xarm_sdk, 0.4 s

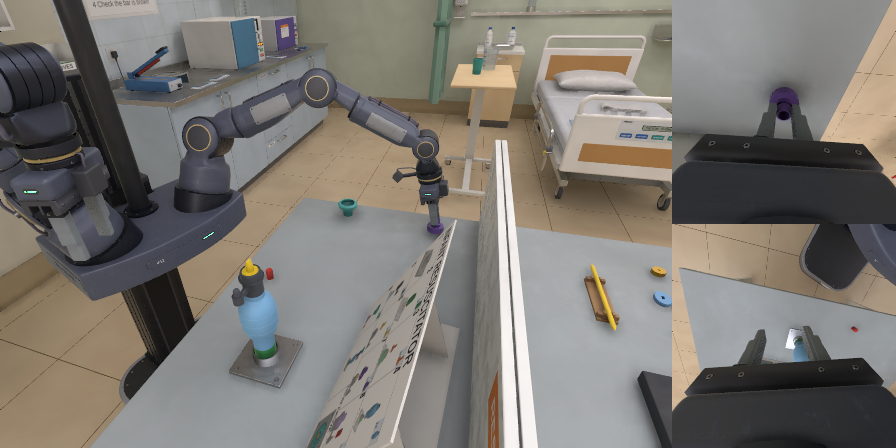R 402 -247 326, 0 0 -100, -57 82 0, 53. L 615 520 47, 20 7 -98, -31 95 0, 21. Base. Camera 967 -387 625, -53 66 -53, 80 60 -3
right.set_servo_cartesian([402.5, -246.6, 326.0, -180.0, -0.3, -145.0])
right.set_gripper_position(407)
left.set_servo_cartesian([615.3, 519.7, 47.0, 180.0, 12.2, -161.9])
left.set_gripper_position(161)
base.move(0.0, 0.0, 0.0)

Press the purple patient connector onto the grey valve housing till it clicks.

right.set_servo_cartesian([402.3, -246.8, 326.1, -180.0, -0.2, -145.0])
left.set_servo_cartesian([606.8, 456.8, 91.8, 180.0, 12.3, -164.5])
left.set_gripper_position(1)
base.move(-0.1, 0.1, 0.0)
